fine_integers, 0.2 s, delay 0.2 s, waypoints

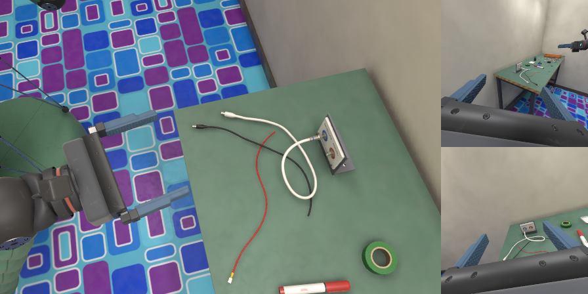R 630 -621 280, 98 14 -12, 12 -98 -13, 110. L 647 -32 252, 55 -83 -7, -82 -52 -22, 110. Base. Camera 651 -826 731, 12 39 -91, 95 -30 0
63021,-62110,27983,-22248,-142,-19607,11000,64675,-3232,25155,16344,-11367,17172,11000,0,0,0

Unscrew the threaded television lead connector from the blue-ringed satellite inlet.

72044,-56014,27133,-21905,-947,-17570,11000,64602,-3206,25206,16322,-11364,17184,11000,-58,14,1
